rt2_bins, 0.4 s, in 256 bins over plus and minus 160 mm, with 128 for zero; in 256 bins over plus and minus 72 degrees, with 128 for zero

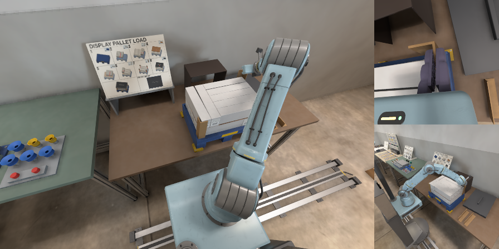R 642 -402 280, 73 6 -68, 0 -100 -9, 3. Base. Camera 11 163 771, 57 -17 -80, -29 -96 0

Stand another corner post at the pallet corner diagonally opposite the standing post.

0 128 128 121 128 128 128 254 128 128 128
